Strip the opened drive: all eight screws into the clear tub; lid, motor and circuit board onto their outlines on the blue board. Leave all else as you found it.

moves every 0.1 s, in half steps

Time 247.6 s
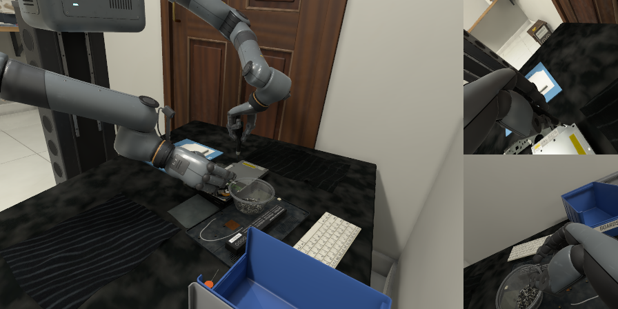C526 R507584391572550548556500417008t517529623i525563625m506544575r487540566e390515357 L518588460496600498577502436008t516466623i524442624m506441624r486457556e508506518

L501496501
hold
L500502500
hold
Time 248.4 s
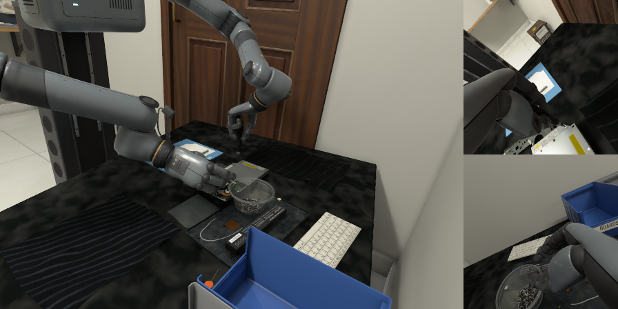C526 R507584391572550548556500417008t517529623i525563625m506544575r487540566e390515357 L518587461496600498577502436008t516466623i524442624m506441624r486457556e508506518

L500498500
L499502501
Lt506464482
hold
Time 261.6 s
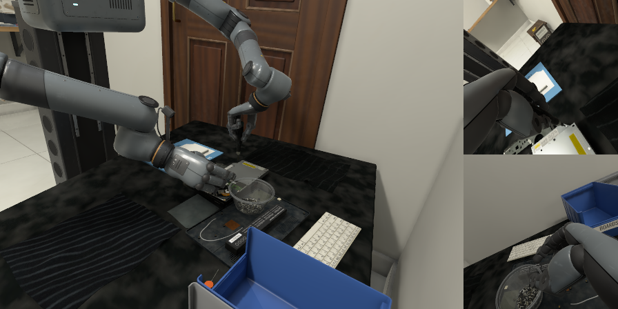C526 R506584391572550548556500417008t517529623i525563625m506544575r487540566e390515357 L518588460496600498576502436008t516466623i525442624m506441624r486457556e508505518

hold
L499498501
L499496501
hold
L500502500
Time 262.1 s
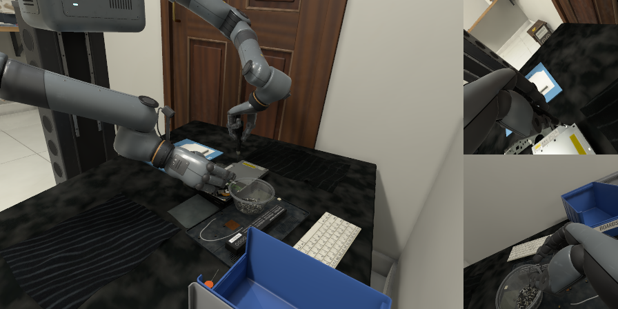C526 R506584391572550548556500417008t517529623i525563625m506544575r487540566e390515357 L518587460496600498577502436008t516466623i525442624m506441624r486457556e508505518

hold
hold
hold
L500502500
L501504501
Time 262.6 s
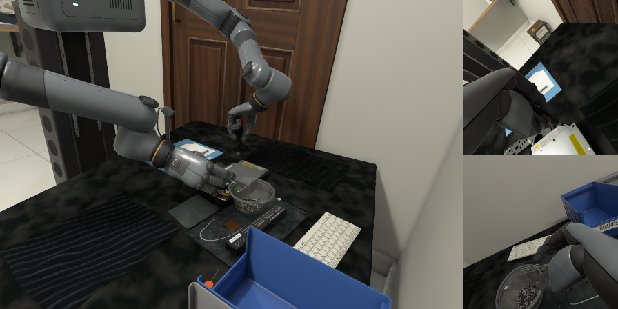C526 R506584391572550548556500417008t517529623i525563625m506544575r487540566e390515357 L518588460496600498576502436008t516466623i525442624m506441624r486457556e508505518

hold
hold
hold
hold
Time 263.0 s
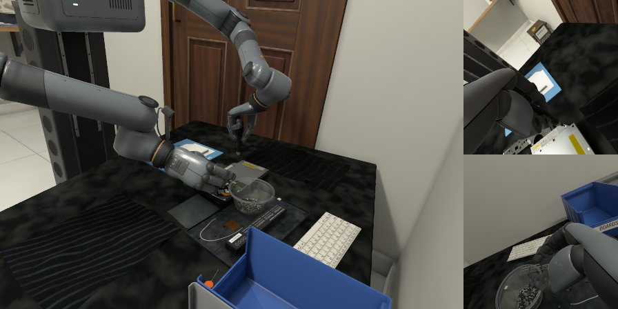C526 R506584391572550548556500417008t517529623i525563625m506544575r487540566e390515357 L518588461496600498576502436008t516466623i525442624m506441624r486457556e508505518

L500502500500482500500
L499502501499458499500
L497502503499424499500
L497500503500396500500e484492562
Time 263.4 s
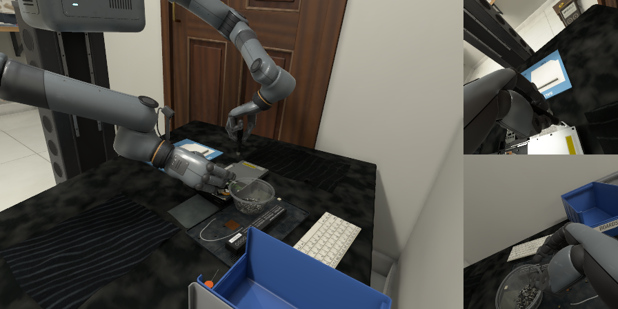C526 R506584391572550548556500417008t517529623i525563625m506544575r487540566e390515357 L517588461498600497596501472008t516466623i525442624m506441624r486457556e507506523

L497500503500384500500
L499500501500382500500
L497500500500380500500
L496500499499380499500
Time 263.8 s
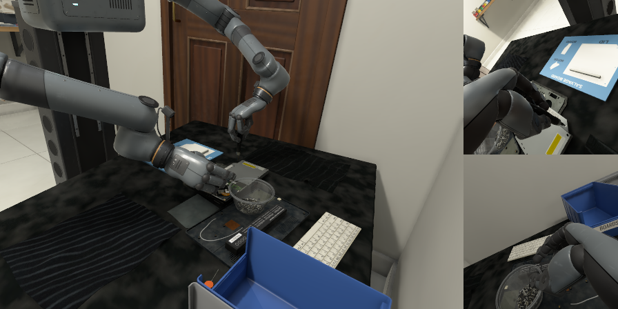C526 R506584391572550548556500417008t517529623i525563625m506544575r487540566e390515357 L517588461501600497582501557008t516466623i525442624m506441624r486457556e500503540

L493500496499390499500e461464577
L494500494499398499500
L497500494500408497500
L499500496499418499500e461498540
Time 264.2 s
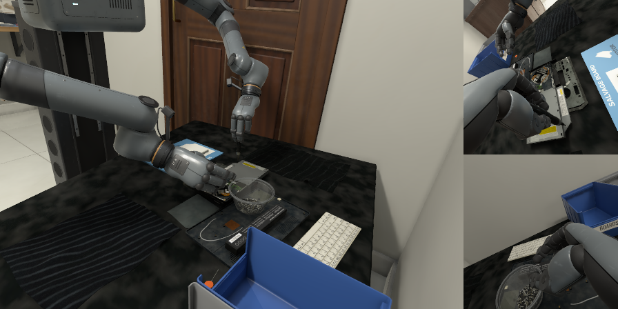C526 R506584391572550548556500417008t517529623i525563625m506544575r487540566e390515357 L516588460504600499523500597008t516466623i525442624m506441624r486457556e493496554

L500500497497422500500
L504500504497420500500e413570535
L507500507499418499500
L504502504500408497500
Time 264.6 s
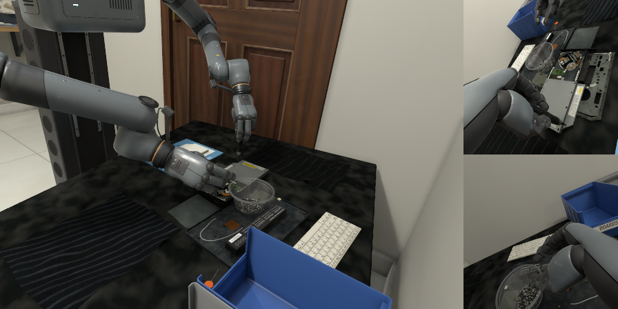C526 R506584391572550548556500417008t517529623i525563625m506544575r487540566e390515357 L517587460503600500464501593008t516466623i525442624m506441624r486457556e476508560

L499502499500396497500
L497502497501388496500
L497502494503382497500
L500502494503378497500
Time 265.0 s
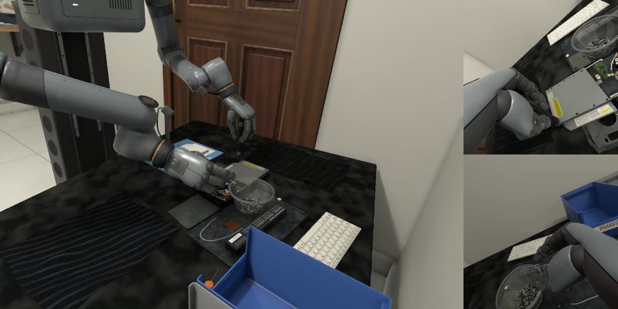C526 R506584391572550548556500417008t517529623i525563625m506544575r487540566e390515357 L517587459502600503407501536008t516466623i525442624m506441624r486457556e446535545

L501504496501380499500e437560362
L500498497501402499500e488534401
L501492499501432499500e516516443
L503492500503494500500e524498507
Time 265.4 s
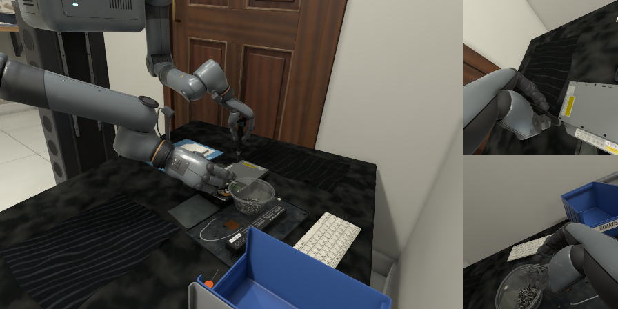C526 R506584391572550548556500417008t517529623i525563625m506544575r487540566e390515357 L518586459500600503403501476008t516466623i525442624m506441624r486457556e439543524

L500494497503562503500e530478572
L499496499501598504500
L499496499500608506500e558444610
L500498500499610507500
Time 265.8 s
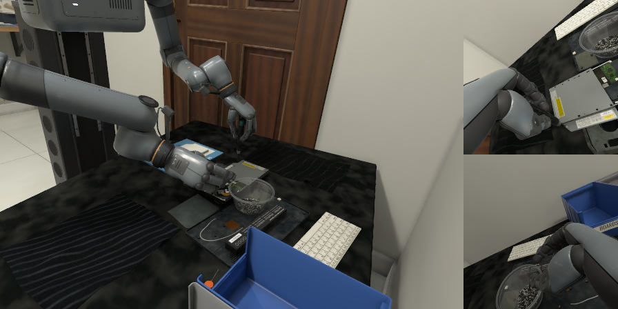C526 R506584391572550548556499417008t517529623i525563625m506544575r487540566e390515357 L517585458500600506411498545008t516466623i525442624m506441624r486457556e449536543

L501498501497610509500
L504496504496604507500e617392575
L507496507494600506500
L507498507493596504500
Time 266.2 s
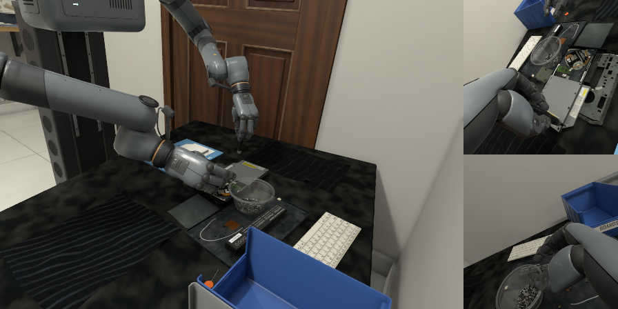C526 R506584391572550548556499417008t517529623i525563625m506544575r487540566e390515357 L517586459500600504460496592008t516466623i525442624m506441624r486457556e473514559

L504496499494588503500
L500494492496584504500
L496496493496584504500
L494496494496586504500
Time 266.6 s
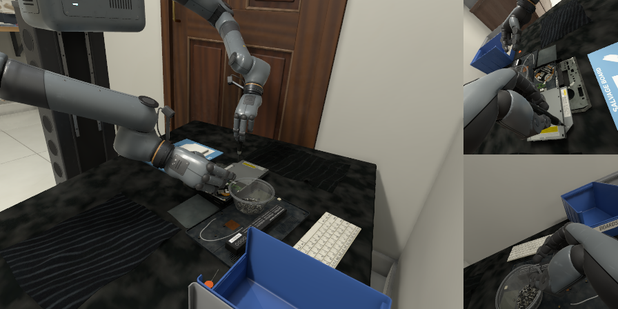C526 R506584390572550548556500417008t517529623i525563625m506544575r487540566e390515357 L517586459500600501531499595008t516466623i525442624m506441624r486457556e493497553

R500498500 L497498500494594506500
L503498506494604506500
L504498504494608506500
L504498501494610506500
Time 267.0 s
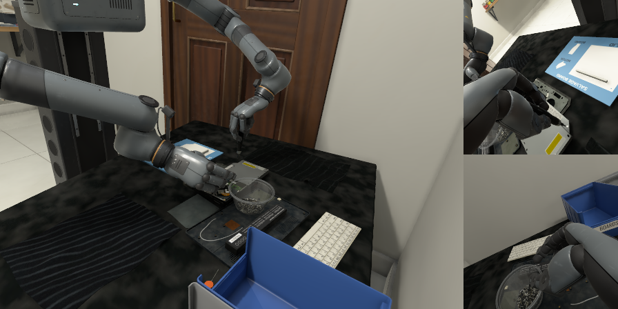C526 R506584391572550548556500417008t517529623i525563625m506544575r487540566e390515357 L518587460497600498589503546008t516466623i525442624m506441624r486457556e500503540

L503498500496608504500e537516413
R500500500 L501500501497608503500
L501500501497610500500
L500500500496610499500
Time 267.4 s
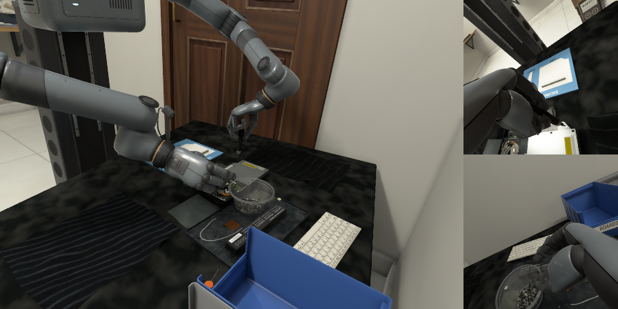C526 R506584390572550548556500417008t517529623i525563625m506544575r487540566e390515357 L518587460495600498594504467008t516466623i525442624m506441624r486457556e507505524

L499500499497586497500
L496502499497556497500
L496502501499528499500
L497504503
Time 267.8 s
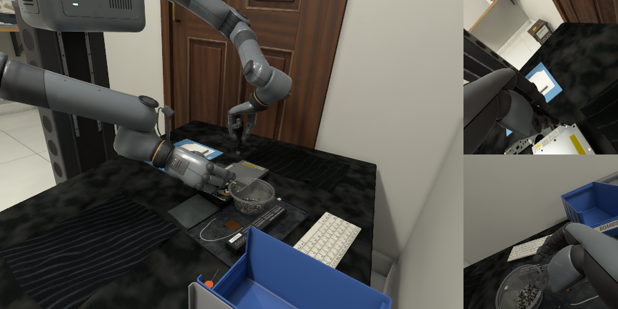C526 R506584391572550548556500417008t517529623i525563625m506544575r487540566e390515357 L518587461496600498577502436008t516466623i525442624m506441624r486457556e508506519

L500502500501502499500
hold
hold
L499498499
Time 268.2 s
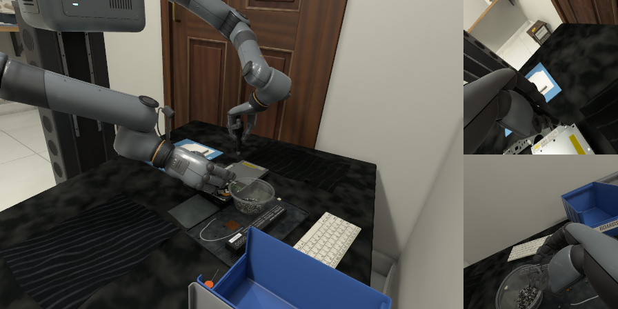C526 R506584391572550548556500417008t517529623i525563625m506544575r487540566e390515357 L518588461497600499576502435008t516466623i525442624m506441624r486457556e508506518

L500496497
L501498499
L500502500
hold
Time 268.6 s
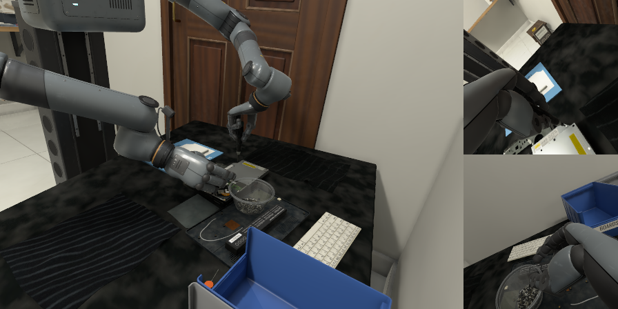C526 R506584391572550548556500417008t517529623i525563625m506544575r487540566e390515357 L518588460497600499576502435008t516466623i525442624m506441624r486457556e508506518

hold
hold
L500502503497482500500
L500504503497456500500e497496523
L499502504500424500500
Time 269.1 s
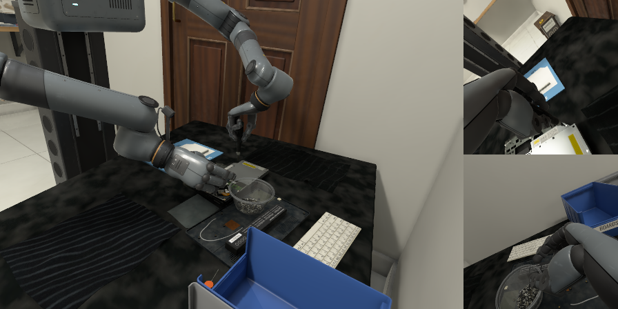C526 R506584390572550548556500417008t517529623i525563625m506544575r487540566e390515357 L518588460497600497585501448008t516466623i525442624m506441624r486457556e507506520

L499502504500398500500
L497502503500386500500
L496502501500382500500
L496500499500382500500
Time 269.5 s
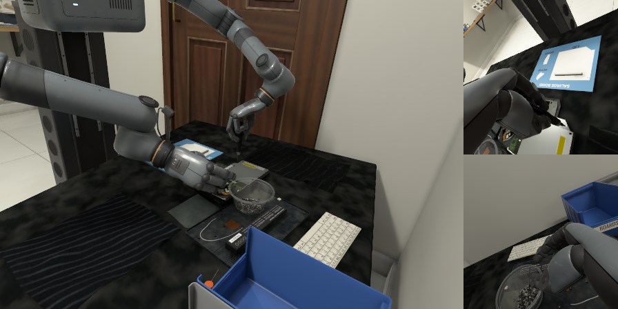C526 R506584391572550548556500417008t517529623i525563625m506544575r487540566e390515357 L517588461500600496596501527008t516466623i525442624m506441624r486457556e502504536

L496500499499384499500e460470587
L494500497499392499500
L493502493501398499500
L496502493501408499500
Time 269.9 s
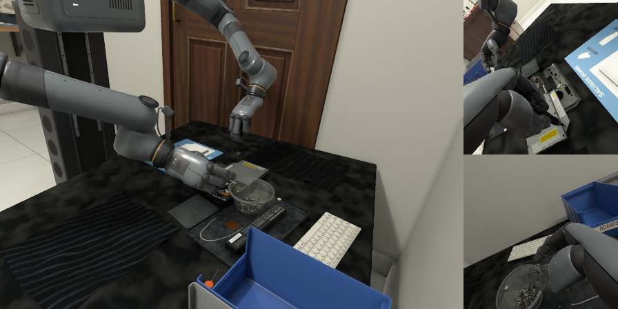C526 R506584391572550548556500417008t517529623i525563625m506544575r487540566e390515357 L516588460503600499546500589008t516466623i525442624m506441624r486457556e494498552

L497500494499414499500e445514544
L499500499496418499500e414560542
L504502504497416497500e386592531
L509500508500412497500
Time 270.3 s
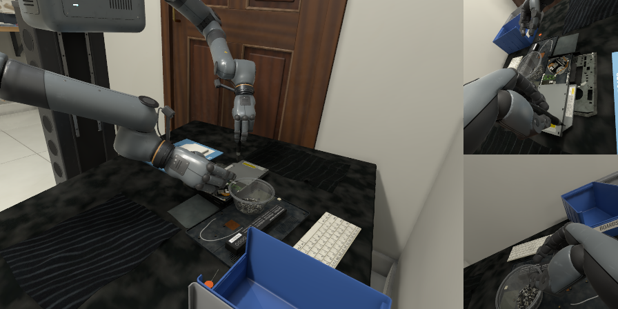C526 R506584391572550548556500417008t517529623i525563625m506544575r487540566e390515357 L516587459503600500492501600008t516466623i525442624m506441624r486457556e478508560

L503500506500404497500e347624473
L497500497500394497500
L497500494503388497500
L499500493503384497500
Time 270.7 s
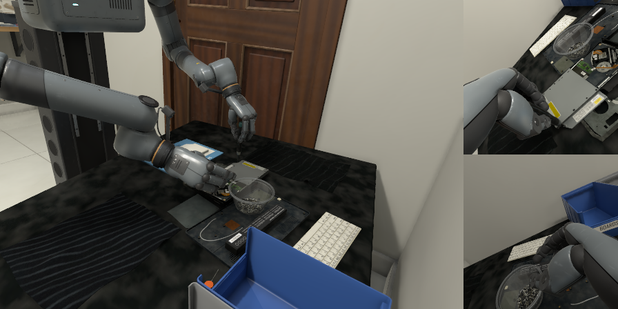C526 R506584391572550548556500417008t517529623i525563625m506544575r487540566e390515357 L517587460502600502427501568008t516466623i525442624m506441624r486457556e446533547

L499502493503380497500e411566362
L500500494503384497500e478540391
L500496497503408497500e526522436
L504490501503442497500e532512464
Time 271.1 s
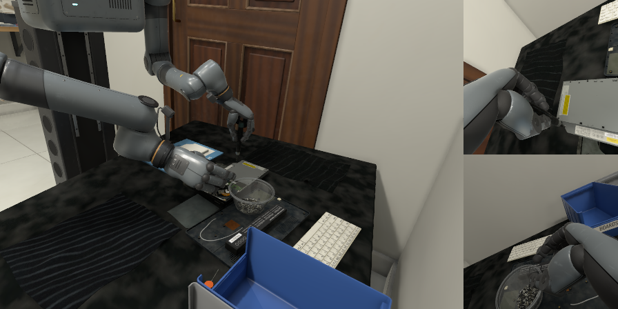C526 R506584390572550548556500417008t517529623i525563625m506544575r487540566e390515357 L517587459500600504401501484008t516466623i525442624m506441624r486457556e438543525

L503490500501508501500e514498511
L499492496501572504500
L499496499501602504500
L499498499500608506500e558446610
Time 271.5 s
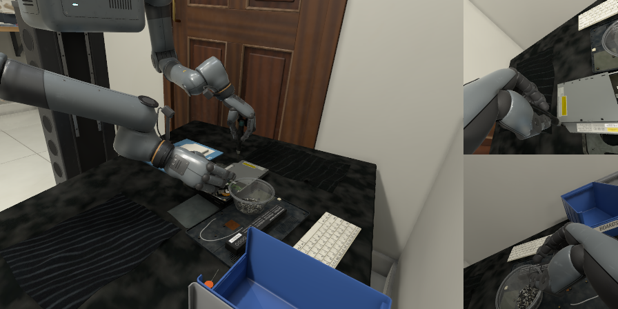C526 R506584390572550548556500417008t517529623i525563625m506544575r487540566e390515357 L517585458500600505401500510008t516466623i525442624m506441624r486457556e443539536

L500498500499610507500
L501498501497610506500
L504496504496604504500e618394577
L509496508496598504500
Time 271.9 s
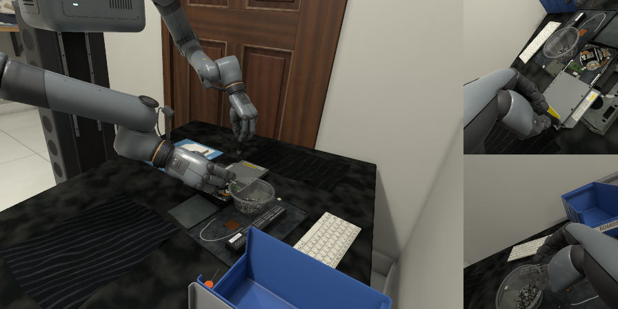C526 R506584391572550548556500417008t517529623i525563625m506544575r487540566e390515357 L517586459501600505446496584008t516466623i525442624m506441624r486457556e464522556

L507496504494594506500
L503496497494588506500
L500494494494588503500
L496496496494588503500e562472460
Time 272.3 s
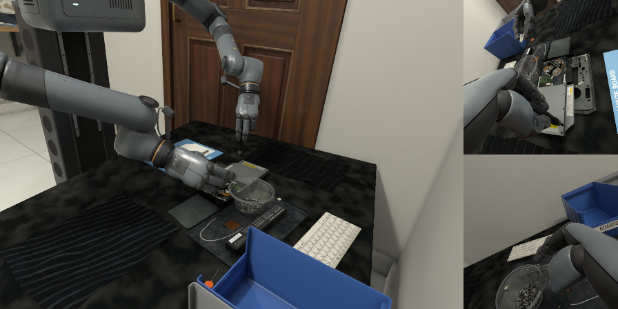C526 R506584390572550548556500417008t517529623i525563625m506544575r487540566e390515357 L518586459501600502512498599008t516466623i525442624m506441624r486457556e489500556

L493498496496590504500
L497498500496600504500
L506498506494606506500
L506500506494610506500
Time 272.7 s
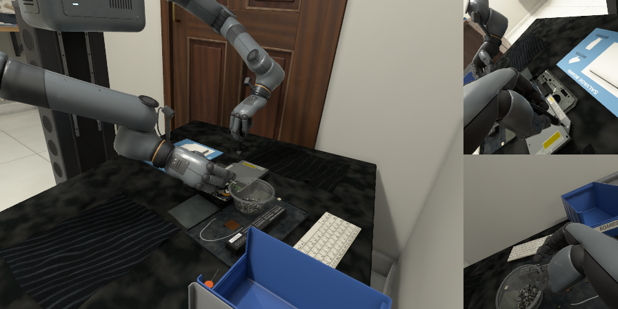C526 R506584391572550548556500417008t517529623i525563625m506544575r487540566e390515357 L517586460499600499575502566008t516466623i525442624m506441624r486457556e498503544

L503500503496608504500
L501498501497610503500e540510413
L503498500497610503500e536500418
L503498500497608500500
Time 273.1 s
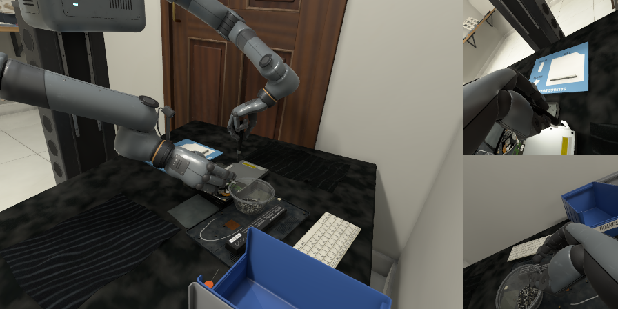C526 R506584391572550548556500417008t517529623i525563625m506544575r487540566e390515357 L518587460495600498599504491008t516466623i525442624m506441624r486457556e505506526

L500500500496604499500
L499502501497578497500
L496504501499546496500e507494484
L497504500499522499500
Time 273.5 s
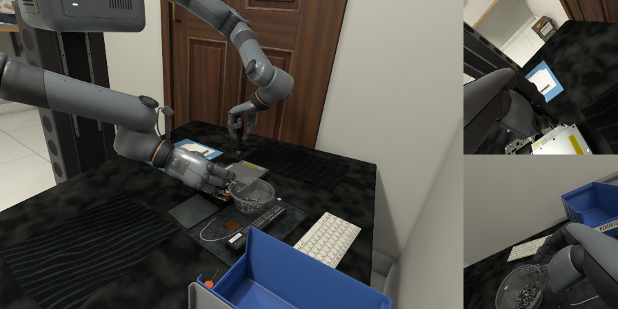C526 R506584390572550548556500417008t517529623i525563625m506544575r487540566e390515357 L518587460496600498580502440008t516466623i525442624m506441624r486457556e508506519

R501500501 L499504501
hold
R499500499 L500500500
hold
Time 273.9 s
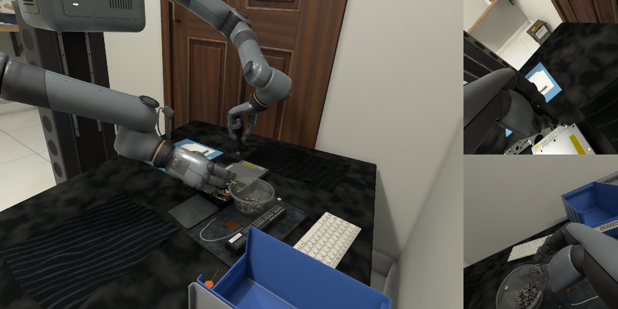C526 R507584391572550548556500417008t517529623i525563625m506544575r487540566e390515357 L518588461496600498576502435008t516466623i525442624m506441624r486457556e508506518

hold
hold
L500502500
L499504499501500499500
hold
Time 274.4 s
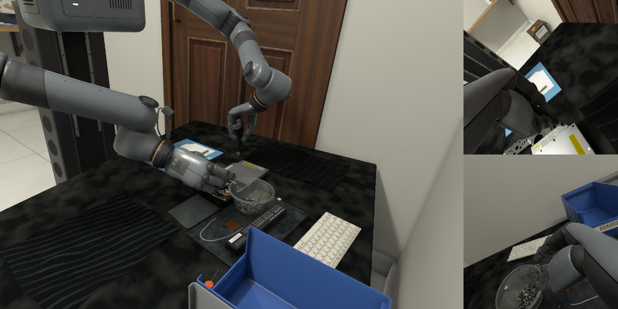C526 R506584390572550548556500417008t517529623i525563625m506544575r487540566e390515357 L518588460496600498576501435008t516466623i525442624m506441624r486457556e508506518

hold
hold
hold
L501502501500482500500
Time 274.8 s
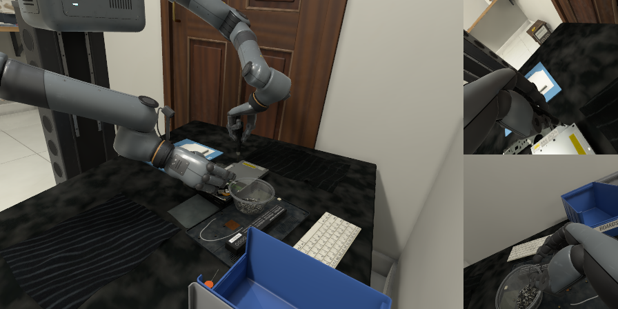C526 R506584390572550548556500417008t517529623i525563625m506544575r487540566e390515357 L518588460497600498576501435008t516466623i525442624m506441624r486457556e508506518

L501502501500456500500
L500502503499424499500
L497502503499398499500
L497500503500386500500
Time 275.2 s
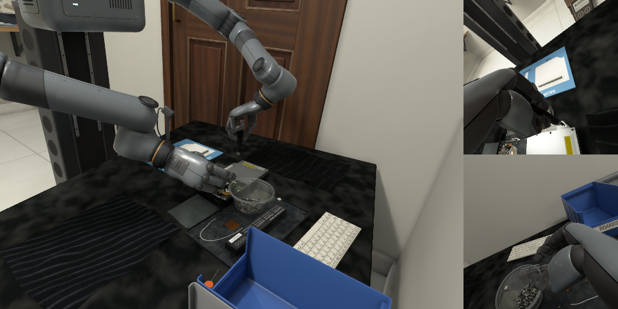C526 R506584390572550548556500417008t517529623i525563625m506544575r487540566e390515357 L518588461498600497596501472008t516466623i524442624m506441624r486457556e505506526

L497500503500382500500e468484587
L496500501499380499500
L496500499499382499500
L494500494499390499500
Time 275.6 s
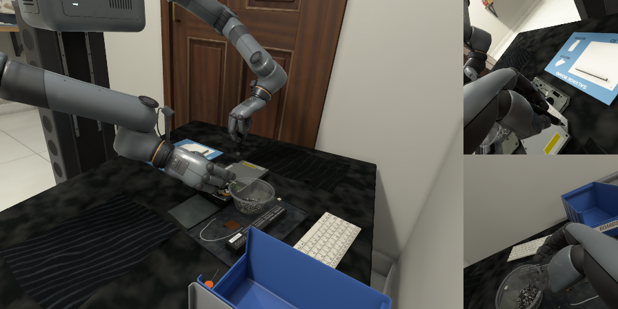C526 R506584390572550548556500417008t517529623i525563625m506544575r487540566e390515357 L517588461501600497582501557008t516466623i525442624m506441624r486457556e497502545

L494500494500396497500
R500500500 L497500494499406499500
L499500496499416499500
L500500497497420500500e427548537
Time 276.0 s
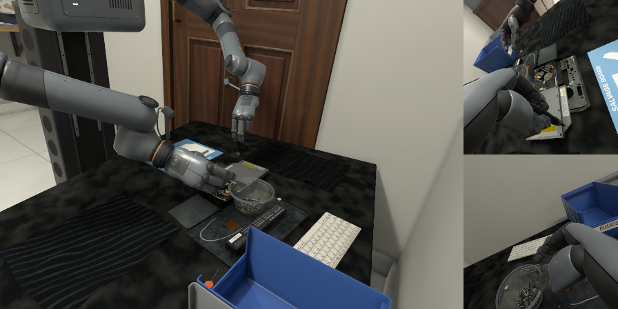C526 R506584391572550548556500417008t517529623i525563625m506544575r487540566e390515357 L516587460503600500515500599008t516466623i525442624m506441624r486457556e489498556

L503500503496416499500e384596529
L507502510500410497500
L503502506500400497500
L499502499500392497500
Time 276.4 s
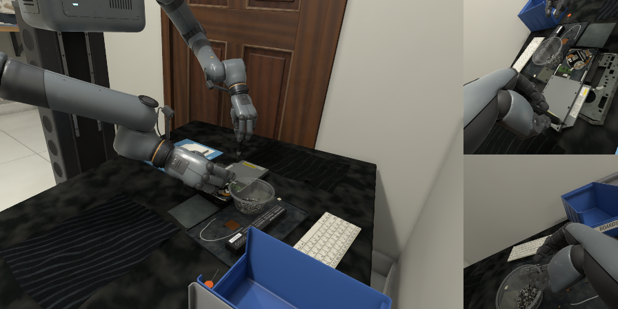C526 R506584391572550548556500417008t517529623i525563625m506544575r487540566e390515357 L517587460503600500450501587008t516466623i525442624m506441624r486457556e462521558

L499502496503386497500
L499502493503380497500
L500504494503380497500e411566359
L500502497503386497500e478540391
